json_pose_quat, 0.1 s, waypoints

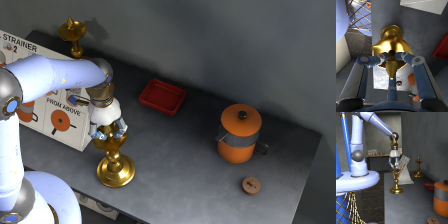R 380 -61 216, 0 0 -100, 93 -36 0, 18, tips 0 -16 146, 13 8 146, -16 11 146. Base. Camera -218 -548 1296, 54 27 -79, 44 -90 -1
{"arm": {"position": [0.380, -0.061, 0.216], "rotation": [0.002, -0.825, -0.565, -0.001], "gripper": 0.018, "thumb": [0.000, -0.016, 0.146], "index": [0.013, 0.008, 0.146], "middle": [-0.016, 0.011, 0.146]}, "base": [0.000, 0.000, 0.000]}

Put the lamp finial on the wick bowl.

{"arm": {"position": [0.381, -0.061, 0.216], "rotation": [0.001, -0.900, -0.437, -0.001], "gripper": 0.004, "thumb": [0.000, -0.003, 0.140], "index": [-0.004, 0.001, 0.137], "middle": [0.002, -0.001, 0.135]}, "base": [0.000, -0.001, 0.000]}
